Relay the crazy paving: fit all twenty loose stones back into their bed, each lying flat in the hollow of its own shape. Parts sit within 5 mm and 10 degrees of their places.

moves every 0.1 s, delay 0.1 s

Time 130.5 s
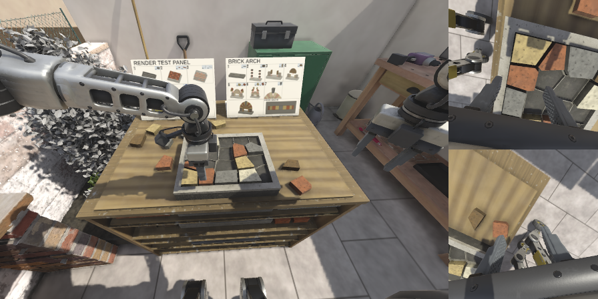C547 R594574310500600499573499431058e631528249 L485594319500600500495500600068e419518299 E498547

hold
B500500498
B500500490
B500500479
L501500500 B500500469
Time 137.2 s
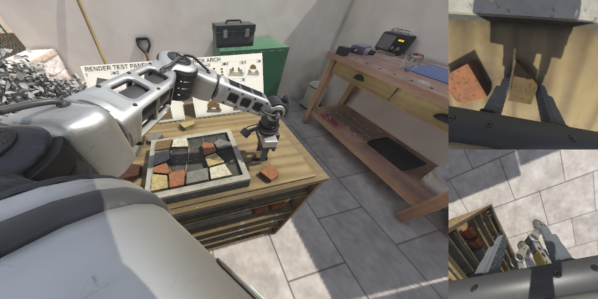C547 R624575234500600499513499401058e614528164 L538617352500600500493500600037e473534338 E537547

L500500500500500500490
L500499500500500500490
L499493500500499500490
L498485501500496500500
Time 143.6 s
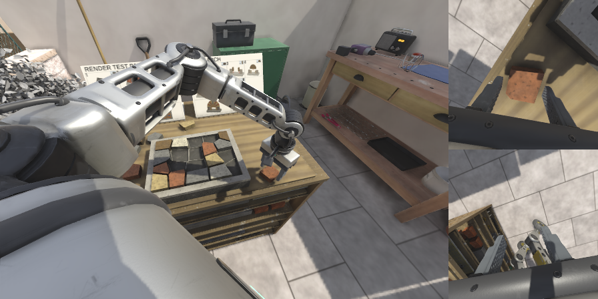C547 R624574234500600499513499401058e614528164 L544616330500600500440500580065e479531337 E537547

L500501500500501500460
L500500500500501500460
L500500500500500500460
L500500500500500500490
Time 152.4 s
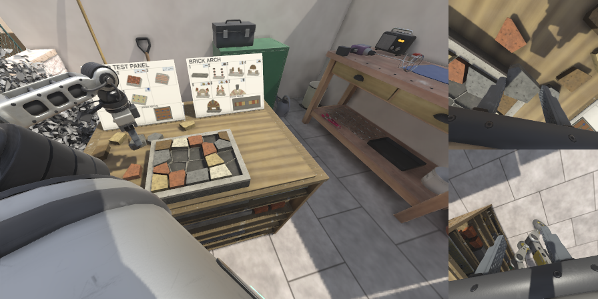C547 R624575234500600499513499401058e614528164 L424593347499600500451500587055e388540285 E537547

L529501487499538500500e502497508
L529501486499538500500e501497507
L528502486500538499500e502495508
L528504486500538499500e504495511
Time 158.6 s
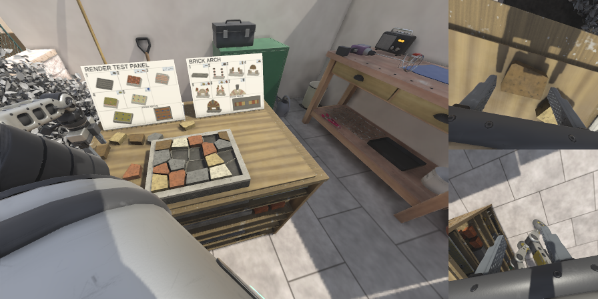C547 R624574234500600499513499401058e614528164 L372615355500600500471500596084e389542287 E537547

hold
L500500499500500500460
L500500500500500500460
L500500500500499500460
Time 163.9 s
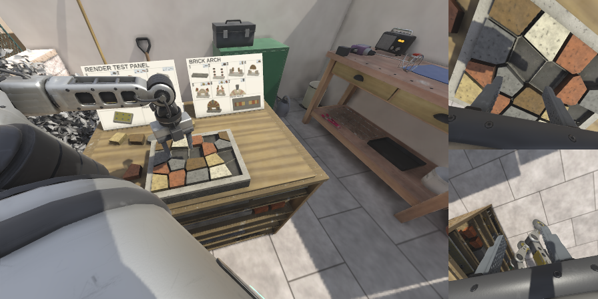C547 R624574234500600499513499401058e614528164 L457596342500600500579500562066e396533305 E537547

L449500530500475500500
L450500531500475501500e491506483
L450501531500475501500e496506491
L450503531500475501500e498504495
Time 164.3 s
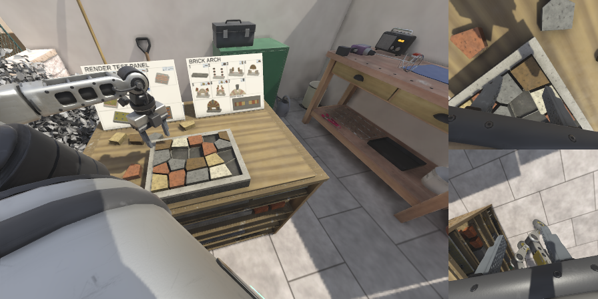C547 R624574234500600499513499401058e614528164 L437596353500600499553500585066e392535298 E537547

L449506531501475501500
L449509531501475501500
L451511530501476501500
L454511529501477501500
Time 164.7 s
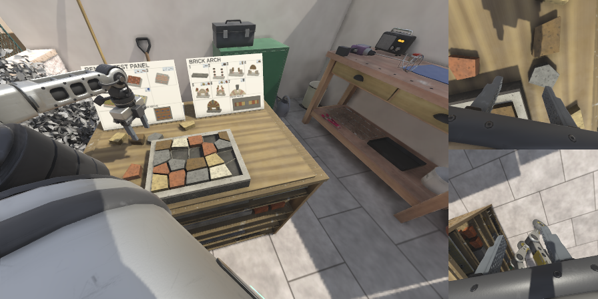C547 R624575234500600499513499401058e614528164 L412600368500600500513500599066e393535299 E537547

L462509525501481500500
L473507517500487500500
L485504510500492501500
L495502505
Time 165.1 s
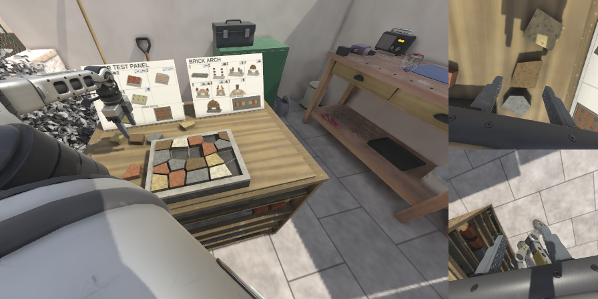C547 R624575234500600499513499401058e614528163 L399603375500600499491501600066e396533305 E537547

hold
L500500500
hold
L500504500
L500511500
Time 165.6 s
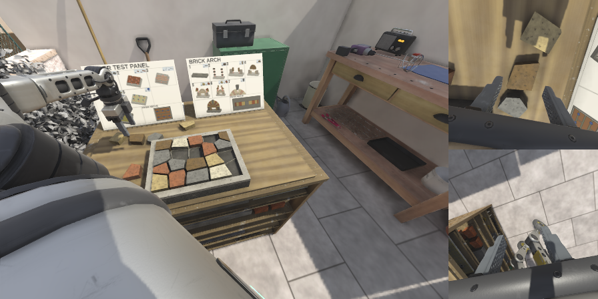C547 R624575234500600499513499401058e614528164 L399604376500600500490500600066e396533306 E537547

L500517500
L500521500501501500500
L500520500
L500517500
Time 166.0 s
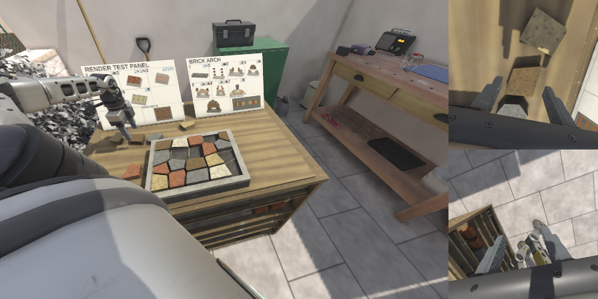C547 R624575234500600499513499401058e614528164 L399611376499600500491500600066e398532308 E537547

L500512501
L500507501
L500503500
hold
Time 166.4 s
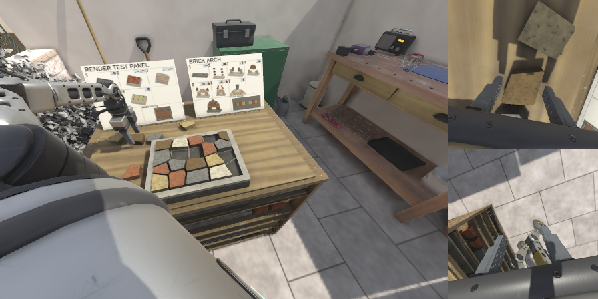C547 R624575234500600499513499401058e614528164 L399616376500600501491499600066e399532309 E537547

L500500500500500500460
L500500500500500500460
L500500500500500500460
L500500500500500500490
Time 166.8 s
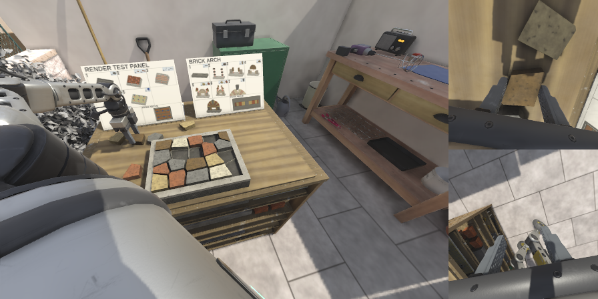C547 R624575234500600499513499401058e614528164 L399616376500600501491499600052e399532309 E537547

L500496500500500500490
L500489500500500500490
L506478496
L517467490
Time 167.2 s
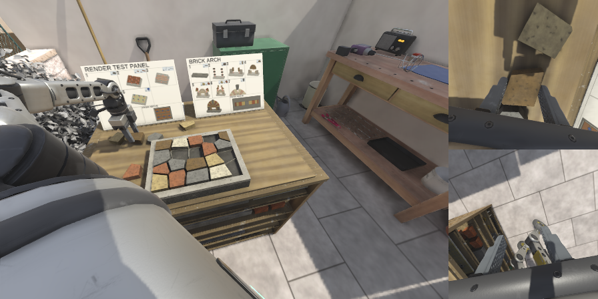C547 R624575234500600499513499401058e614528163 L400611375499600500491499600051e397532307 E537547

L530462483500501499500
L542462476e489505481
L551469472e492504485
L555480469499501500500e496502492
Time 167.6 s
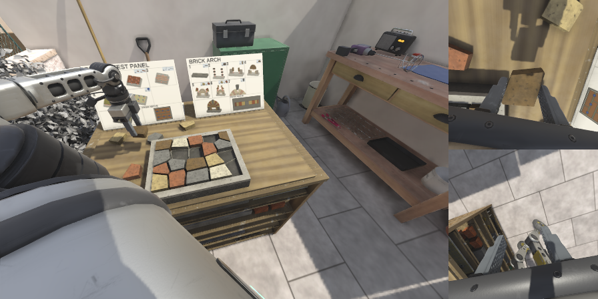C547 R624575234500600499513499401058e614528164 L414597367500600501492499600051e393533299 E537547

L556492468e499501498
L556501468e502499504
L556506469499501499500e505498510
L554509470e508496516
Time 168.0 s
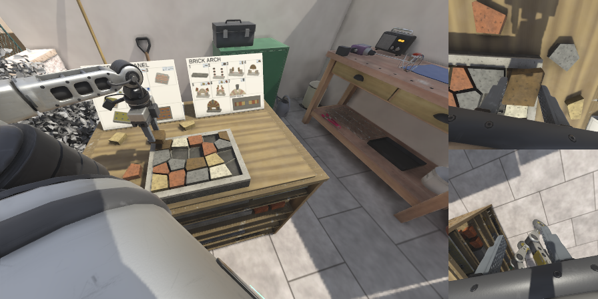C547 R624574234500600499513499401058e614528164 L438594354499600501493499600051e392534298 E537547

L545509474e510497517
L533507480500501500500
L520504488
L508502495
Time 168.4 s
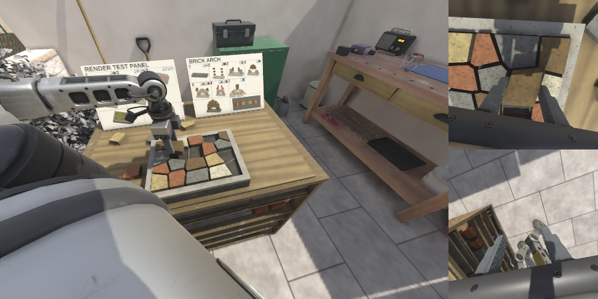C547 R624574234500600499513499401058e614528164 L456597344499600501495499600051e395532304 E537547

L501501499499500499500
hold
hold
L501503500
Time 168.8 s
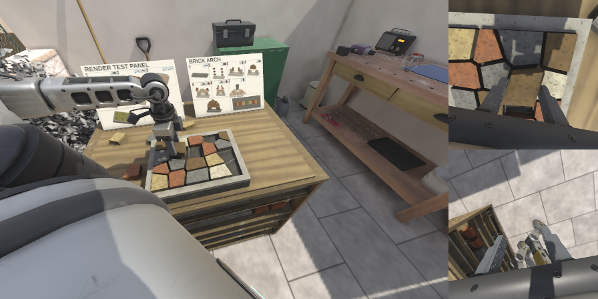C547 R624574234500600499513499401058e614528164 L457598344500600500494500600051e396532305 E537547

L502507501500501500500
L501510501
L500510500
L500509500
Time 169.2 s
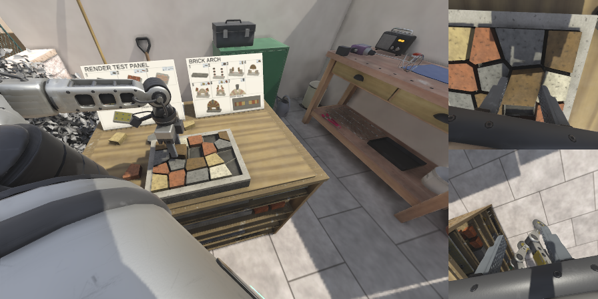C547 R624574234500600499513499401058e614528163 L457601344500600500495500600051e397532306 E537547

L500507500
L500505500
L500503500
hold
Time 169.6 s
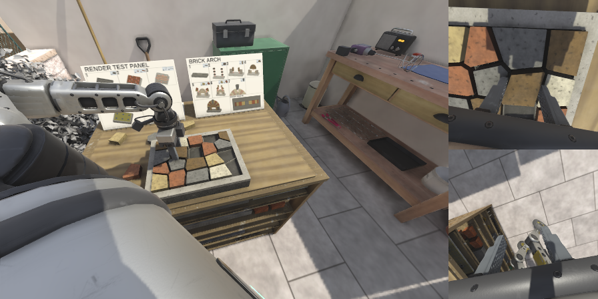C547 R624574234500600499513499401058e614528164 L457604344500600500495500600051e397532307 E537547

hold
hold
L500500500500500500510
hold
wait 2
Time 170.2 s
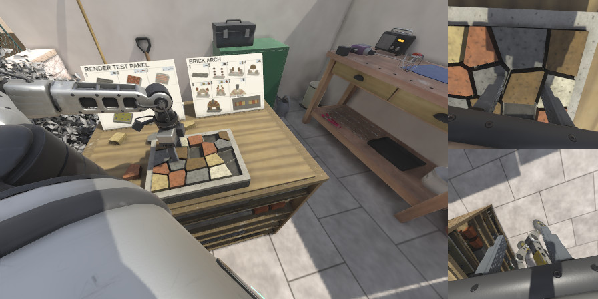C547 R624574234500600499513499401058e614528164 L457604344500600500495500600061e397532307 E537547

L500499500
L500495500
L498490501500498500500
L488485505500493500500
L476482510500488500500
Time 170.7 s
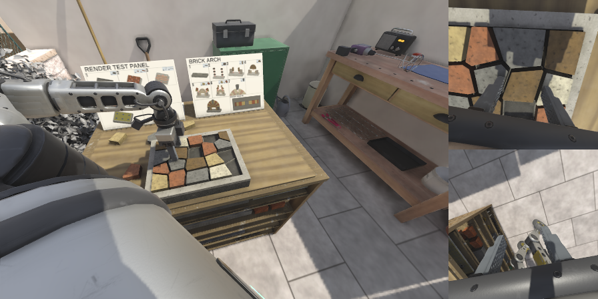C547 R624574234500600499513499401058e614528164 L457602344500600500494500600061e397532307 E537547

L464486516500482500500
L455493521500477500500e490507480
L450498523500475500500
L449500524500474500500
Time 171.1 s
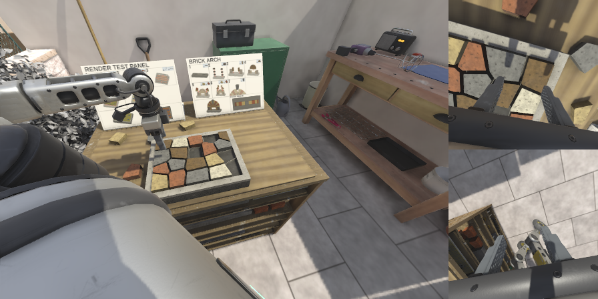C547 R624575234500600499513499401058e614528164 L439596352501600500464500593061e391535296 E537547

L447501524500473501500
L448500524500474501500e499503497
L448502524500474501500
L448504524500473501500
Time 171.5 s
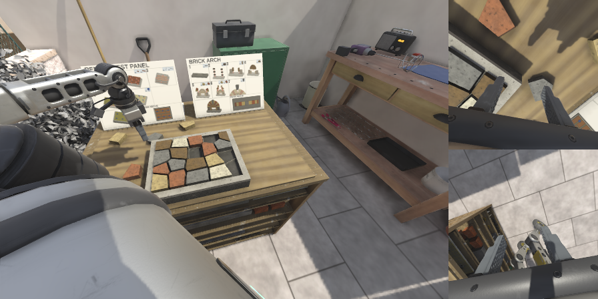C547 R624575234500600499513499401058e614528164 L418596361500600500433500575061e390535295 E537547

L448507524501473500500
L449510524501474500500
L451512524500475501500
L455511522500477501500
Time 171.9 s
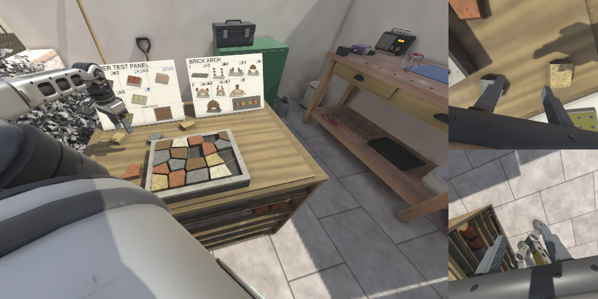C547 R624575234500600499513499401058e614528164 L395599371501600500409501541061e393533300 E537547

L465508517501483501500
L477505512501489501500
L489503507500494501500
hold
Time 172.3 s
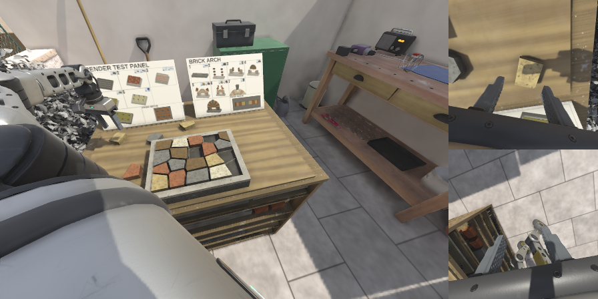C547 R624575234500600499513499401058e614528164 L379603378501600500401501515061e400531311 E537547

hold
hold
L499507500501501500500
L498515501
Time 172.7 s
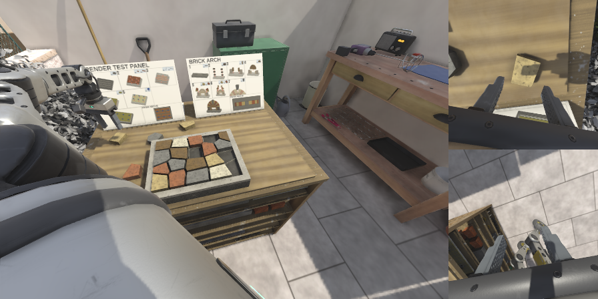C547 R624575234500600499513499401058e614528164 L378603379500600500401500513061e401531312 E537547

L499520501
L500521501
L499519500
L499515500
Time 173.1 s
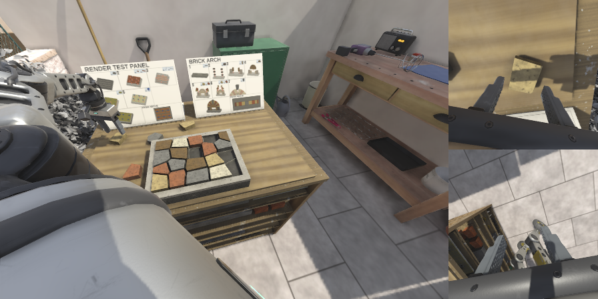C547 R624575234500600499513499401058e614528164 L378612379500600500401500514061e405533317 E537547

L500509500
L500505500
hold
L500500500500501500460
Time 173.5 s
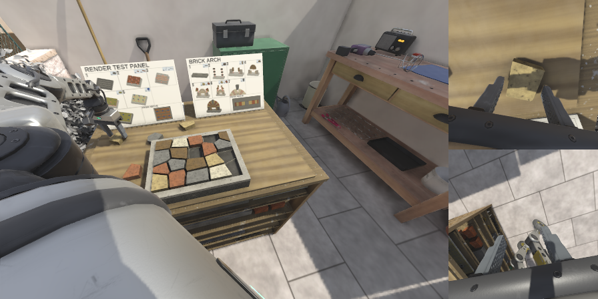C547 R624575234500600499513499401058e614528164 L378616379500600501401500514061e406534318 E537547

L500500500500501500460
L500500500500500500460
L500500500500500500490
L500499500500500500490
L502493499500500500490
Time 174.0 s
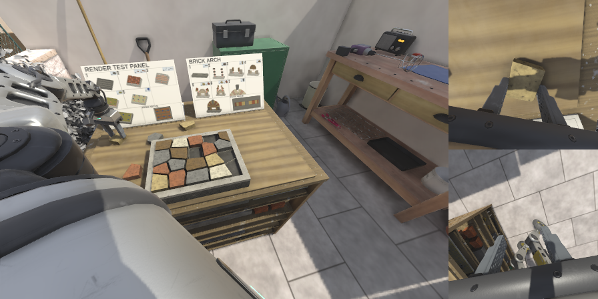C547 R624575234500600499513499401058e614528164 L378616379500600501401500515047e406534318 E537547

L506485498500499500500
L518475493500497500500
L531468489500496500500
Re500501500 L541464486500496500500e478497468
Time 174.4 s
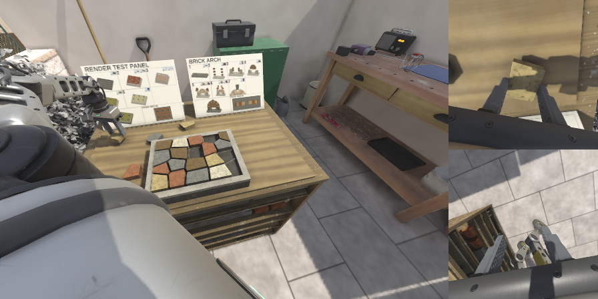C547 R624575234500600499513499401058e614528163 L382610377500600500401500513047e400532311 E537547

L550464483500495500500
L556472480500493500500
L560483479499493500500
L561492478499493499500
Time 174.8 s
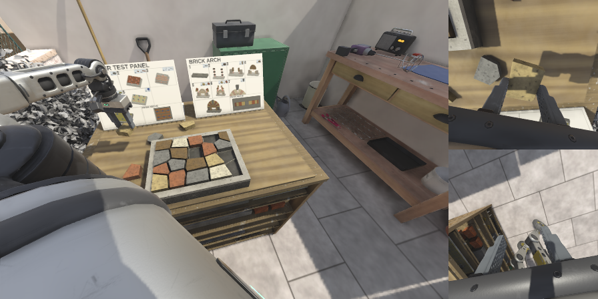C547 R624575234500600499513499401058e614528164 L406595369499600502400499503047e392531298 E537547

L562498478499493499500
L562502478499493499500e506502509
L562505478498493499500e508503515
L561506478499493500500
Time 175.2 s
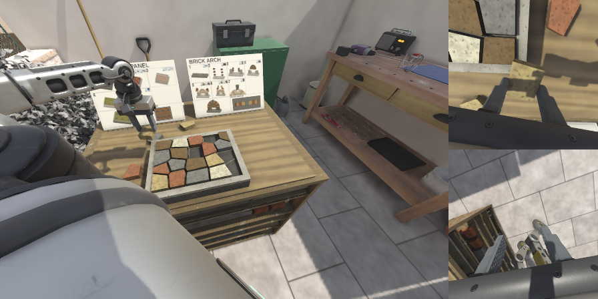C547 R624575234500600499513499401058e614528164 L433593360499600502400500492047e393531301 E537547

L561507478499494500500
L560508479499493499500
L557508480499493499500
L546506483499495500500
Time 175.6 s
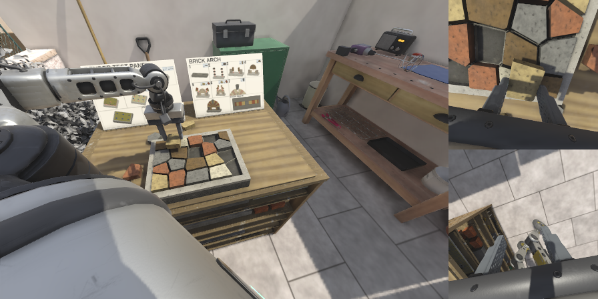C547 R624574234500600499513499401058e614528164 L460596351499600501402500482047e402530313 E537547

L533504488500496500500
L518502493
L506500498500499499500
L501500500
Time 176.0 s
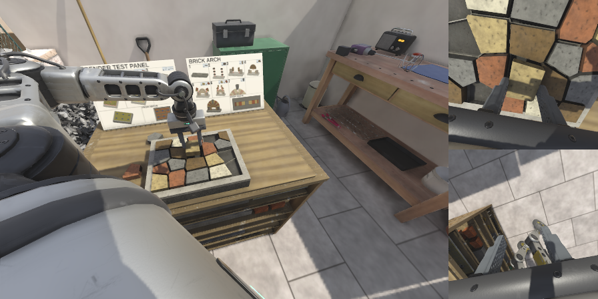C547 R624574234500600499513499401058e614528164 L472598347499600501403500477047e407531319 E537547

L500500500
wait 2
L500500501
hold
L501500501
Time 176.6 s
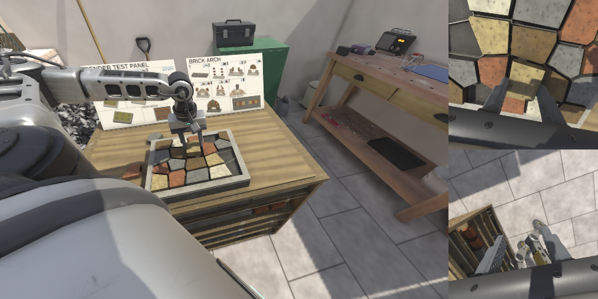C547 R624574234500600499513499401058e614528164 L472598347500600501403500477047e407531319 E537547

L501500501
L501501502
L500501502500501500500
L500501501
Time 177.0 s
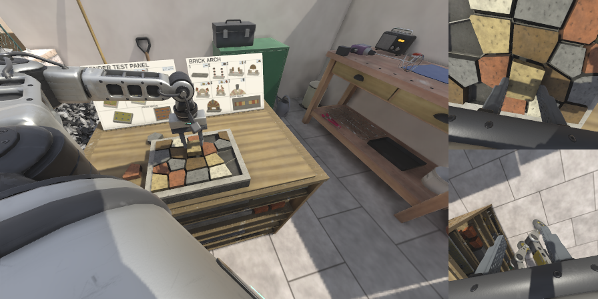C547 R624574234500600499513499401058e614528164 L473598348500600501403500477047e407531319 E537547

L501502501
L501505500
L500508500
L499508500
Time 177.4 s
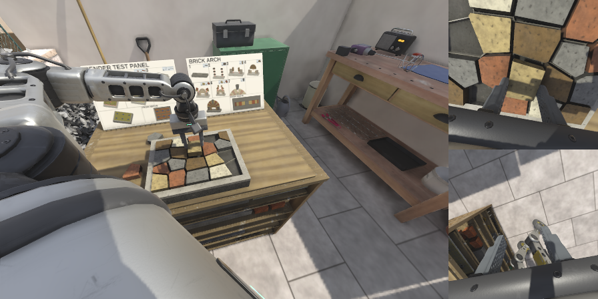C547 R624574234500600499513499401058e614528164 L473600348500600501403500478047e408531320 E537547

L500507500
L500506500
L500505500
L500503500
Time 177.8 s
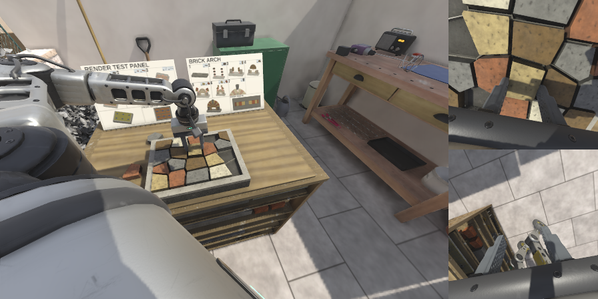C547 R624574234500600499513499401058e614528164 L473603348500600501403500478047e408531320 E537547

hold
hold
hold
L500500500500500500510
hold
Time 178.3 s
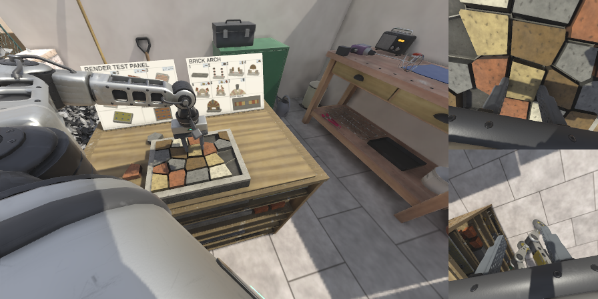C547 R624574234500600499513499401058e614528164 L473604348500600501403500478047e408532320 E537547

hold
hold
L500499500
L500495500
L497489502500498500516
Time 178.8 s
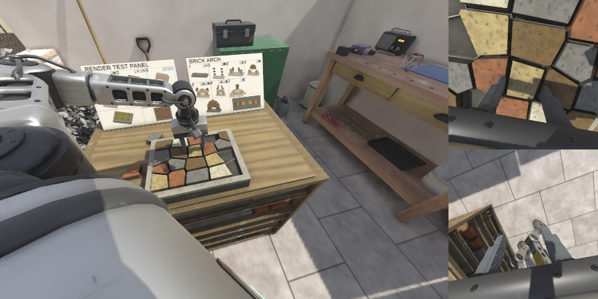C547 R624574234500600499513499401058e614528164 L473604348500600501403500478057e408532320 E537547

L488484507500493500500
L477483513500487500500
L465487520500481500500
L457494524499476500500
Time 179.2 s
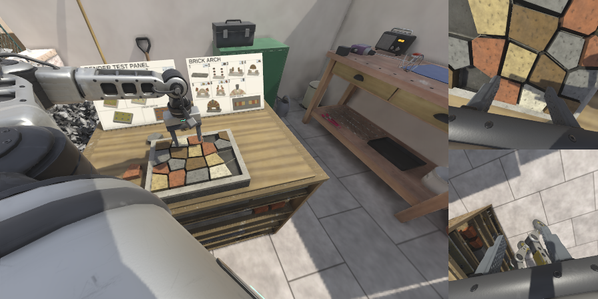C547 R624574234500600499513499401058e614528164 L463597354500600501409500460073e403530315 E537547

L453498527499473500500
L451501528500473500500
L451504528500473501500
L451508527500472501500
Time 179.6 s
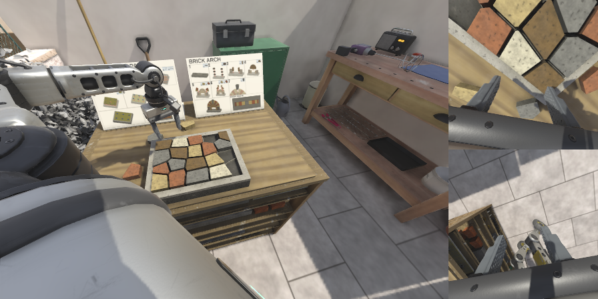C547 R624574234500600499513499401058e614528164 L441597366500600500433500426073e399530309 E537547

L454511526501474500500
L458513524501477500500
L469512518500483500500
L480509512500489501500
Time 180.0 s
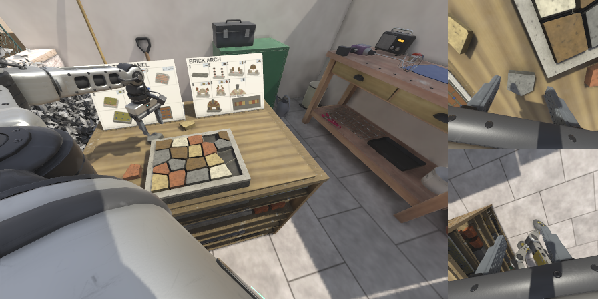C547 R624574234500600499513499401058e614528164 L423602376500600500462500407073e399530310 E537547

L490504506501494501500
hold
L500500500500500500500
hold
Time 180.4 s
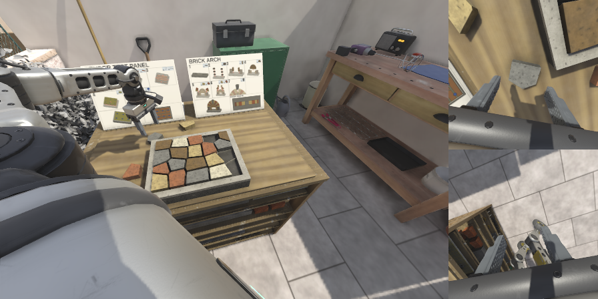C547 R624574234500600499513499401058e614528164 L421603377500600500467500405073e400530311 E537547

hold
L500507499
L499515499
L499520499
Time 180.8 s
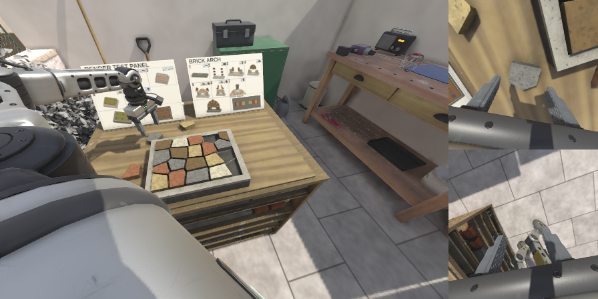C547 R624574234500600499513499401058e614528164 L420607377500600500467500406073e400530311 E537547

L500521499
L500519499
L499514500
L499509500
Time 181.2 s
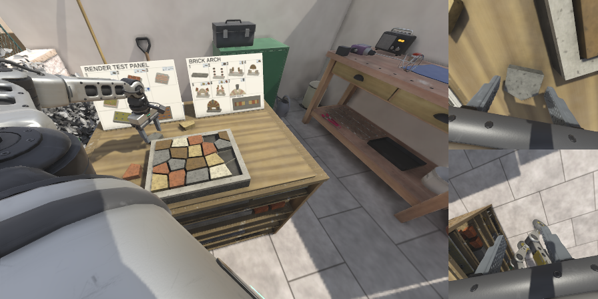C547 R624574234500600499513499401058e614528164 L420615377500600500467500406073e402531313 E537547

L500505500
hold
L501500500500499500460
L500500500500499500460
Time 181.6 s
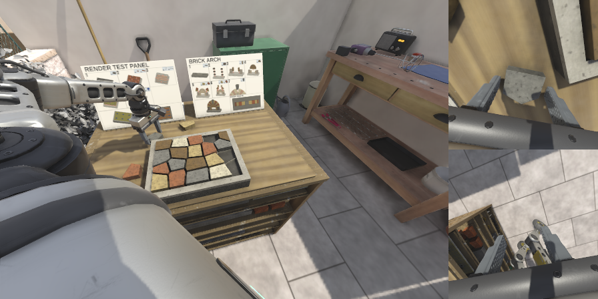C547 R624574234500600499513499401058e614528164 L420616377500600500468500405065e402531313 E537547

L500500500500500500460
L500500500500501500490
L500499500500501500490
L500493500500501500490
